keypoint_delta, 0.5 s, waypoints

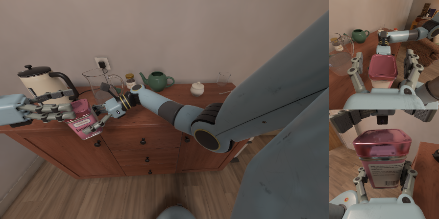R -292 302 267, -82 21 -53, -54 0 84, 72. L -282 200 274, 83 17 54, 55 -3 -84, 100. Camera 1221, 0 66 76, 100 0 0

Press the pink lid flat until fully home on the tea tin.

R499500500495500507506501492 L498536499500495500501488500
